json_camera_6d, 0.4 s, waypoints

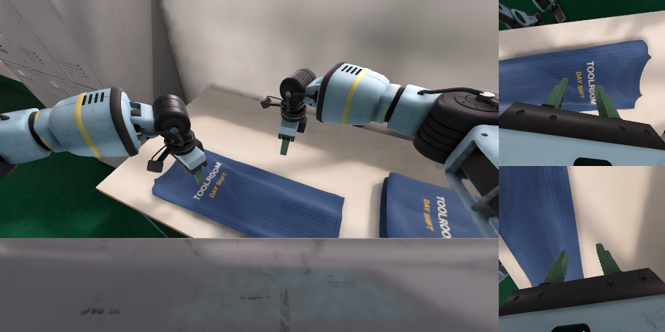R 121 -70 645, 0 61 79, 31 -75 58, 53. L -163 27 568, 0 62 78, -72 -54 43, 50. Base. Head 0 52. Camera 1431, 0 -62 -79
{"right": {"position": [0.121, -0.070, 0.645], "rotation": [-0.952, -0.241, 0.187, 0.305, -0.752, 0.585], "gripper": 0.053}, "left": {"position": [-0.163, 0.027, 0.568], "rotation": [-0.689, 0.570, -0.447, -0.725, -0.539, 0.430], "gripper": 0.050}, "base": [0.000, 0.000, 0.000], "head": [-0.001, 0.908]}

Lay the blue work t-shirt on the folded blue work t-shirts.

{"right": {"position": [0.091, -0.051, 0.664], "rotation": [-0.988, 0.122, -0.095, -0.154, -0.779, 0.607], "gripper": 0.053}, "left": {"position": [-0.133, 0.063, 0.574], "rotation": [-0.590, 0.635, -0.498, -0.807, -0.461, 0.368], "gripper": 0.050}, "base": [0.000, 0.000, 0.000], "head": [-0.001, 0.908]}
